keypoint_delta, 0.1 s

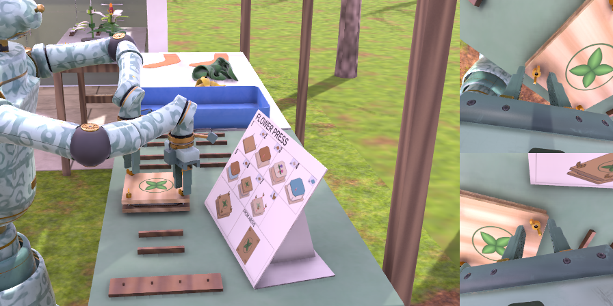R -116 667 1435, 1 100 1, 54 0 -84, 40. L -272 665 1566, -1 100 0, 59 0 -81, 39. Base. Camera 735, 1 37 93, 100 -2 0

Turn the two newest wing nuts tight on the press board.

R501501500519499465479499535 L499500499474499532528499474
